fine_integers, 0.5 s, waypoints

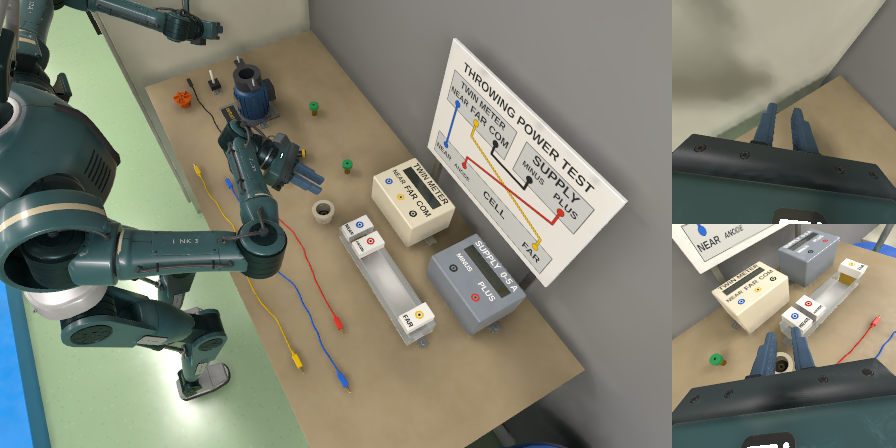R 526 -149 172, 62 -56 -54, -62 -78 10, 21. L 523 531 153, 58 57 -59, 71 -70 1, 21. Base. Camera 277 -731 1031, 24 46 -85, 88 -47 -1
52593,-14861,17155,23399,-7407,12168,2088,52317,53082,15275,-23333,-9797,-11999,2138,0,0,0

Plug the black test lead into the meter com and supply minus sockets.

44935,-11270,10496,20377,-13943,9337,2088,43542,52887,8353,-20713,-16224,-7876,2138,-2,0,-1
